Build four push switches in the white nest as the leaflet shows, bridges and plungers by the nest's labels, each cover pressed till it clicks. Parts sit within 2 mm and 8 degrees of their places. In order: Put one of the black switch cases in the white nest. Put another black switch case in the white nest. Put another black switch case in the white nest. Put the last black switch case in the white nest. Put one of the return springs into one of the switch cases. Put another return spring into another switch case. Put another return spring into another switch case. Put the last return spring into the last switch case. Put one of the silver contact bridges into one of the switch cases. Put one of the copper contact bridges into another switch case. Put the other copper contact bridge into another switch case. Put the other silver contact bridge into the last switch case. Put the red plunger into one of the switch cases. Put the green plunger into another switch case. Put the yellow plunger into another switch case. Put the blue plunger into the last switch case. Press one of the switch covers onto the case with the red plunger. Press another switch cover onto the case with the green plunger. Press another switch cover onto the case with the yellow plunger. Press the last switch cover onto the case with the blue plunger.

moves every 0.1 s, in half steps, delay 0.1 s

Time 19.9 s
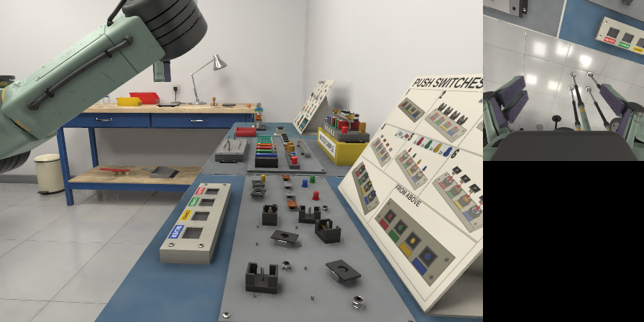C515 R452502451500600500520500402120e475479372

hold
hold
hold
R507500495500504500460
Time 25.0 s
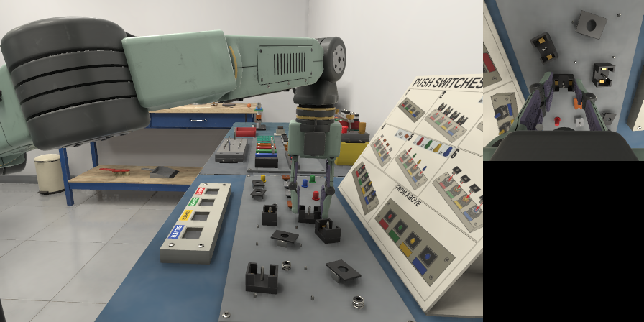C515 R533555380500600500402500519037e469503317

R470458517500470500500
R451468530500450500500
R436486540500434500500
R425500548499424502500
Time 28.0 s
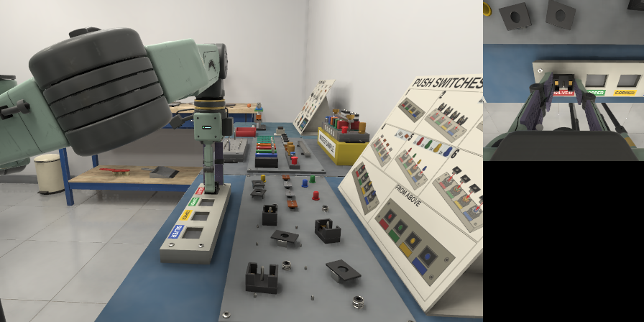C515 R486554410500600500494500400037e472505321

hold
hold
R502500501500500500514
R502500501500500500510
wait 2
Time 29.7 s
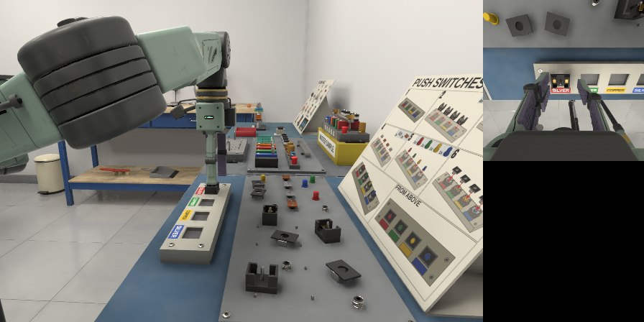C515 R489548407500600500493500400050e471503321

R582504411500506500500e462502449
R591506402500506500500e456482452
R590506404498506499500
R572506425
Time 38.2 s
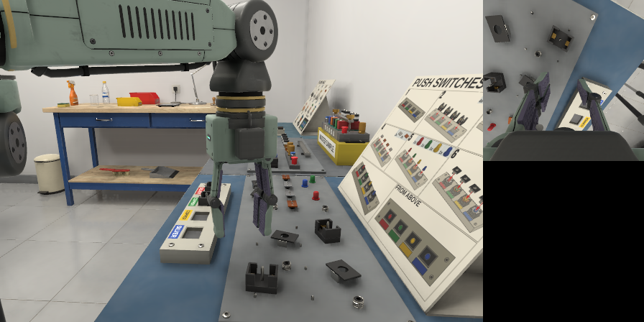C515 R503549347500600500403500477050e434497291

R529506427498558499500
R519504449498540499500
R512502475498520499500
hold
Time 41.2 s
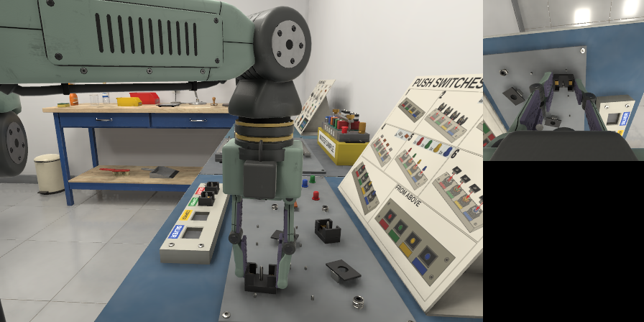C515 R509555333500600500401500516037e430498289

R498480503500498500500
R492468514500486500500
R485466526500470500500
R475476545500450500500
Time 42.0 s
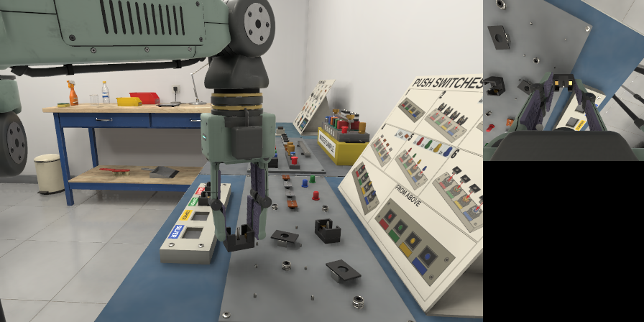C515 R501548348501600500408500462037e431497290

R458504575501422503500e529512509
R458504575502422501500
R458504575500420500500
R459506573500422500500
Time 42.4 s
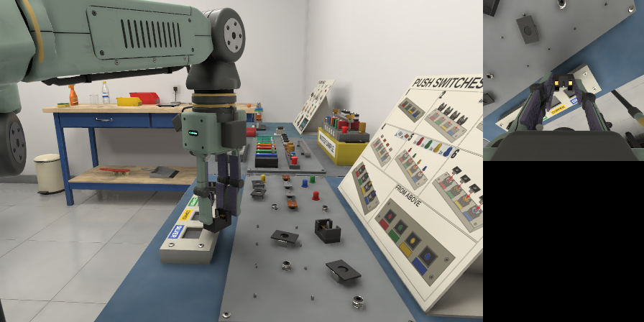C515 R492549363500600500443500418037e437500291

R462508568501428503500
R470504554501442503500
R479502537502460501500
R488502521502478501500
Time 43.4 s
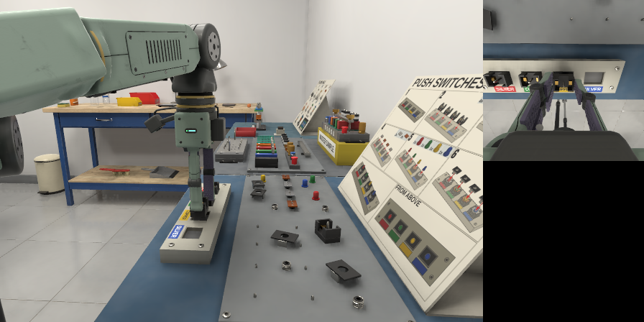C515 R484550378500600500494500400037e448504296

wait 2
R502504501
R502506501
R502510501
R500512500
R500512500
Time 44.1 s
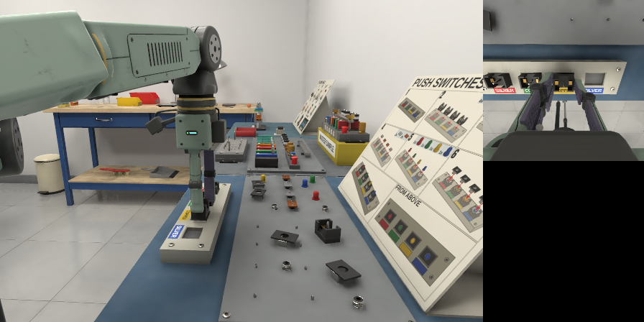C515 R484552378500600500493500400037e448505296

R501508498
R501506498
hold
hold
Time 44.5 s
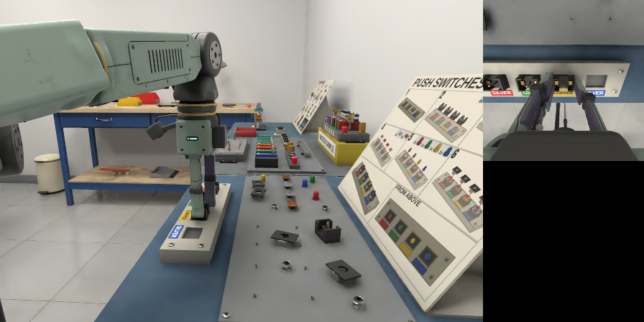C515 R484554378500600500493500400037e448506296

hold
R500500500500502500515
R500500500500502500510
R500500500500500500500
hold
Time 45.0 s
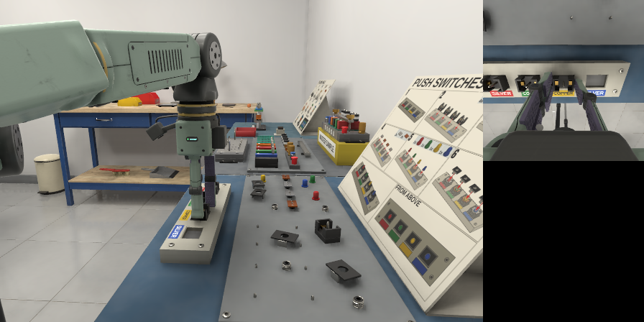C515 R484554378500600500493500400042e448506296

hold
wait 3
R500492500
R500484500
R500476500
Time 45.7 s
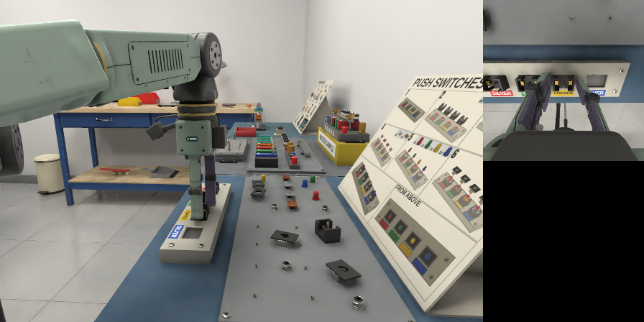C515 R484553378500600500493500400047e448505296

R505476498500498500503
R525484493500496500500
R551494487500492500500
R585500479500488500500
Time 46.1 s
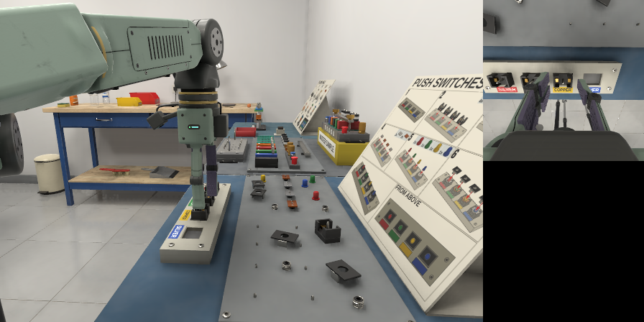C515 R486549377500600500494500400050e448504297

R611504473500484500500e523490520
R629506467500480500500e527476529
R632504464498480499500e536488534
R632504464499480497500e546508540
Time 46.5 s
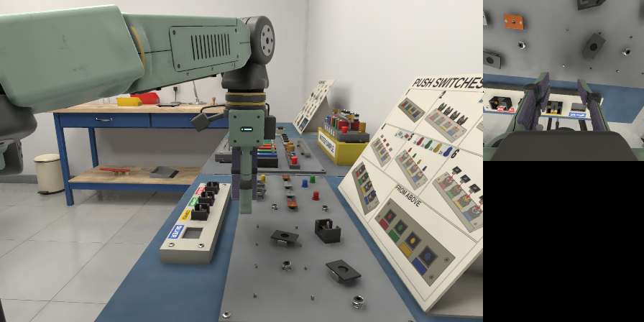C515 R507549372499600500505500400050e454503301

R626506467499480497500e549512543
R599506475499484497500
R570504482499488497500
R537502491
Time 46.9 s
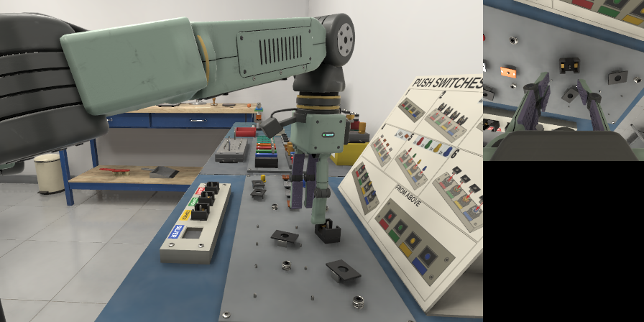C515 R532550365498600500519500402050e463505310

R516502495
hold
R500500500
hold
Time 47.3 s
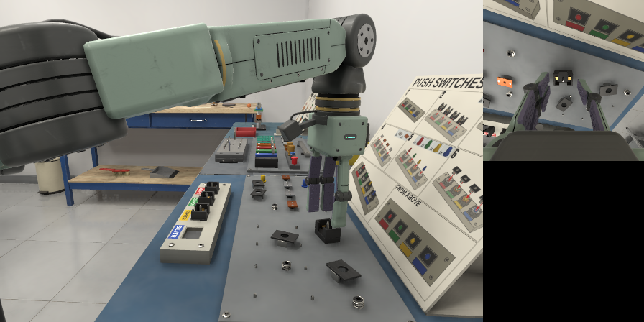C515 R537551364499600500521500402050e465505312

hold
hold
R500506500
R499514502
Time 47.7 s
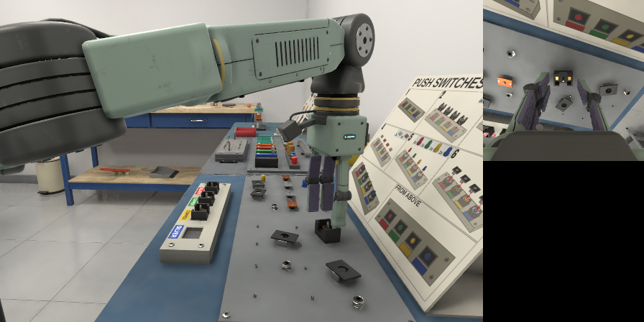C515 R537551364500600500521500402050e465505312

R499520502
R500520500
R500514500
R500508500
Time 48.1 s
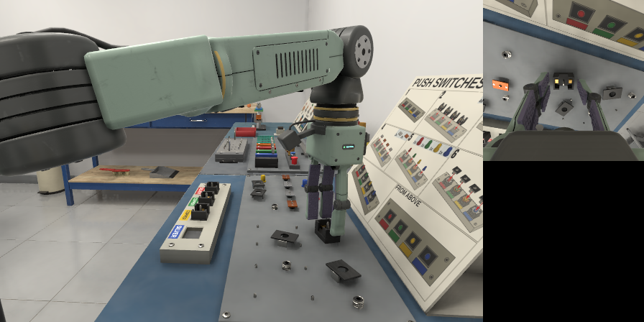C515 R537554364500600500521500402050e465507311

R500504500
hold
R500500500500500500474
hold
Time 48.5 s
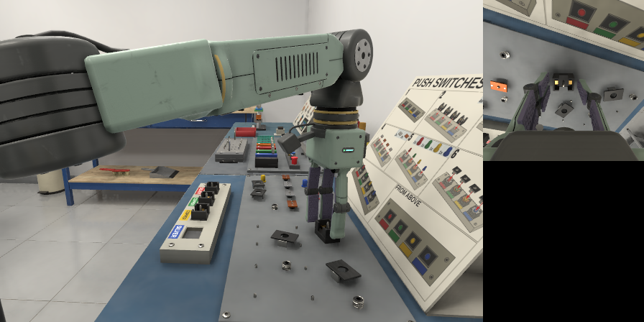C515 R537555364500600500521500402050e465507311

hold
hold
hold
hold
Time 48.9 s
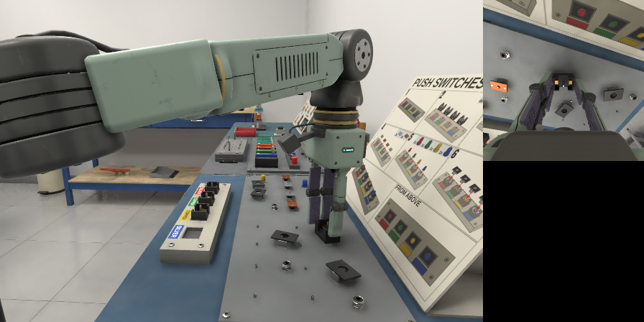C515 R537555364500600500521500402038e465507311

hold
hold
hold
hold
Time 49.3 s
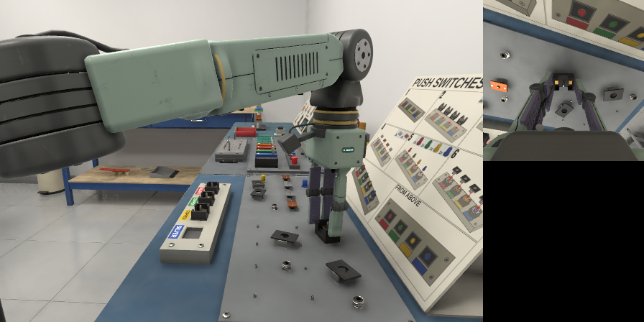C515 R537555364500600500521500402037e465507311

R500490500
R493480501
R475468500500504500500
R449466497500508500500
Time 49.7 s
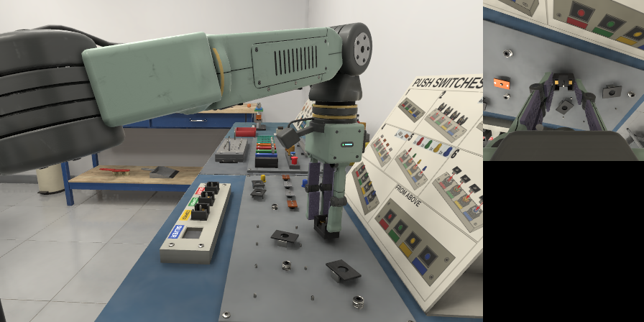C515 R536552364500600500521500402037e465506311

R416476494500512500500
R386490496502516501500
R369500493501520503500
R362502493501520503500
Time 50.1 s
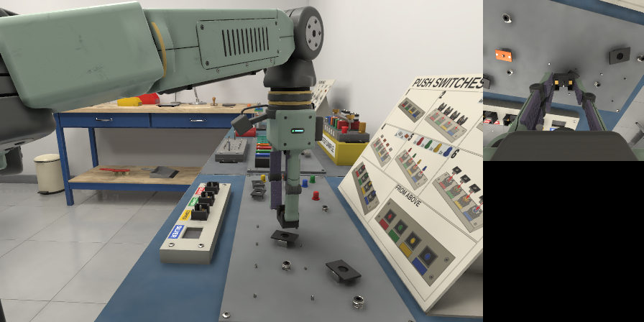C515 R521548363501600500513500401037e455503302

R366506494501520503500
R372508495501520503500
R400508494501516503500
R429506497500510504500
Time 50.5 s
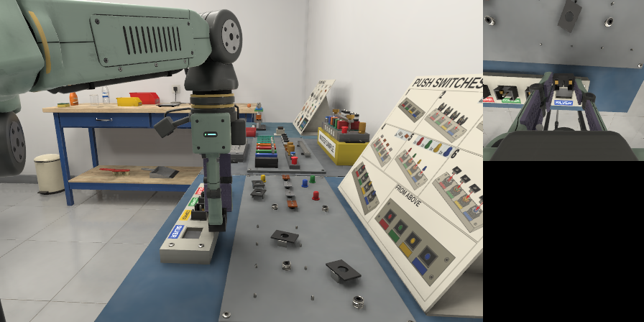C515 R490549362501600500497500400037e438502291

R462504499500506504500e476496489
R484504500501502503500e489496496
hold
R500500500
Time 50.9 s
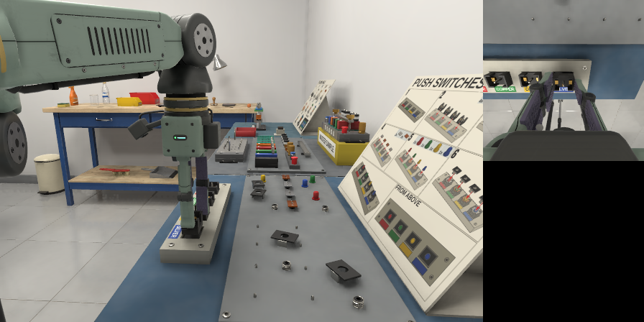C515 R483550362500600500493500400037e432502288

hold
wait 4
R500504500
R500506500
R500510500
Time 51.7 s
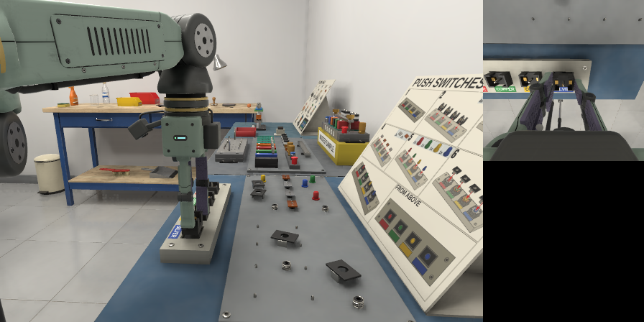C515 R483550362500600500494500400037e432502288

R500512500
R500512500
R500508500
R499506502
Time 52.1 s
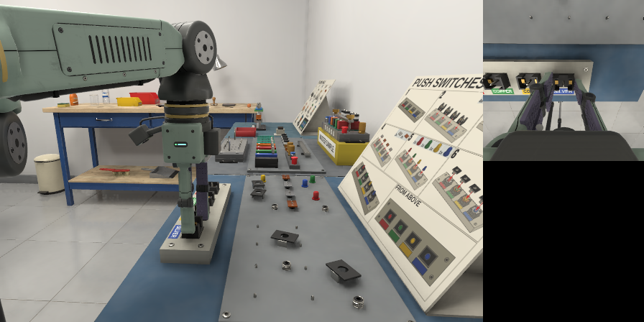C515 R483553362500600500494500400037e432503288

hold
hold
hold
R501500498500500500514
R501500498500500500510
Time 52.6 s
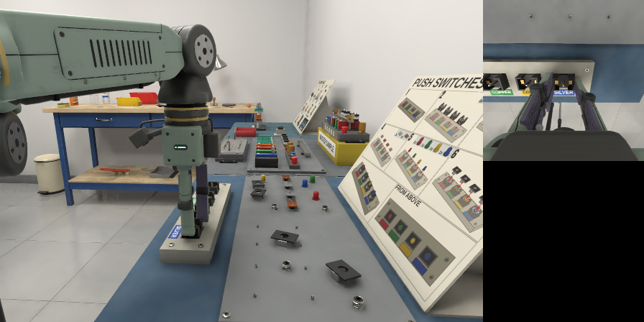C515 R483554362500600500494500400037e432503288

R500500500
hold
hold
hold
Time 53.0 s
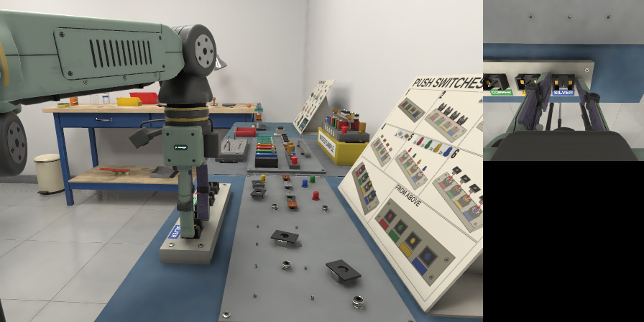C515 R483554362500600500494500400047e432503288

R500494500
R500486500
R501478498
R505476496500500500475
R519484486
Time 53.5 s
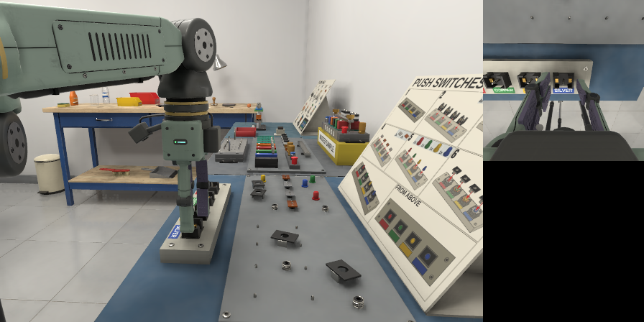C515 R483552362500600500494500400047e432502288

R538494473
R565502454
R588504437
R602506429
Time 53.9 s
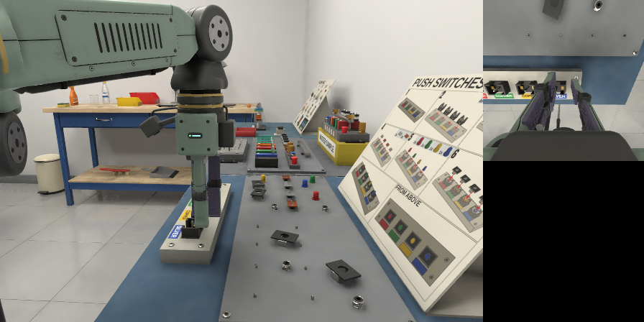C515 R491549356500600500494500400022e433503288

R606508426
R607514424
R604516425
R603518427
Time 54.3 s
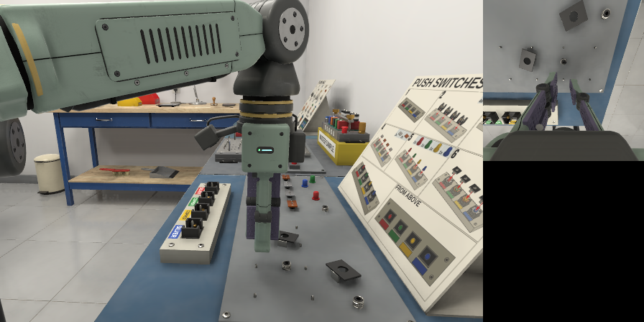C515 R512551341499600501494501400022e440507291

R598518431
R576516446
R554512461
R530506480
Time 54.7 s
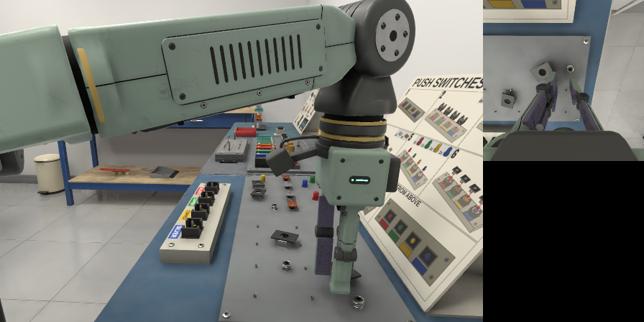C515 R532554327498600501494501400022e449509296

R511502492
R503500499
hold
hold
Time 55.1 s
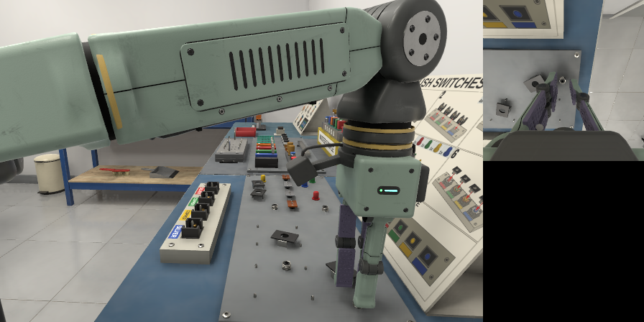C515 R535555324499600500494500400022e451510297

hold
hold
R500504500
R501510503
R501514503
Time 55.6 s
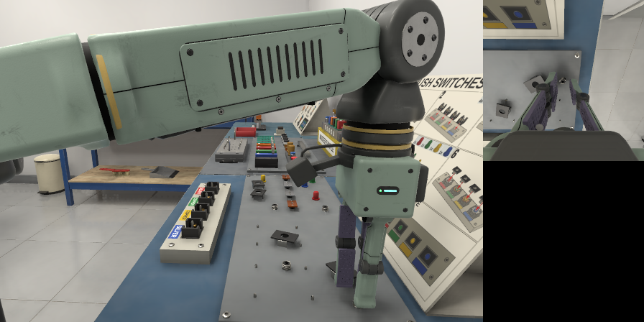C515 R535556324500600500494500400022e451510297

R502514501
R500510500
R500506500
hold
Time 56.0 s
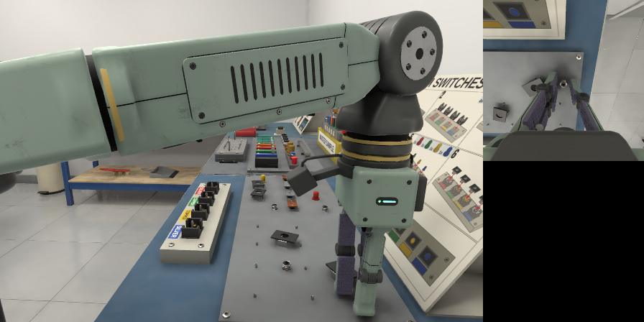C515 R536558324500600500494500400022e451511297

hold
R500500500500500500486
hold
hold
hold
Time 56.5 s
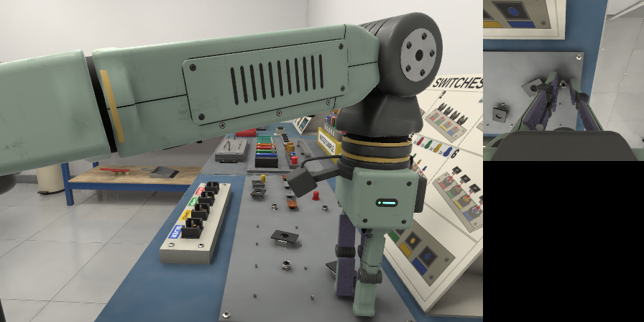C515 R536558324500600500494500400017e451511297

hold
hold
hold
R500500500500500500497
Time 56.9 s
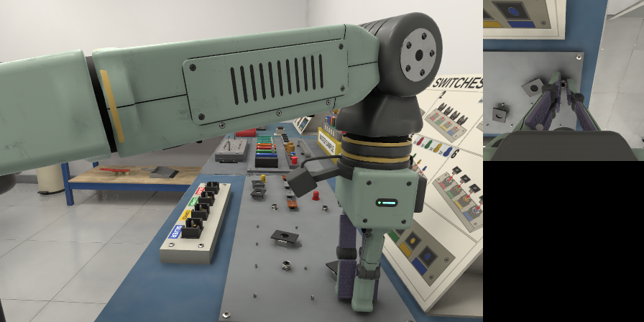C515 R536558324500600500494500400009e451511297

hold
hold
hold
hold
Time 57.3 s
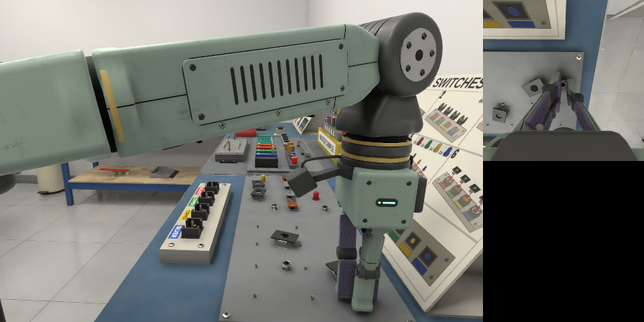C515 R536558324500600500494500400008e451511297

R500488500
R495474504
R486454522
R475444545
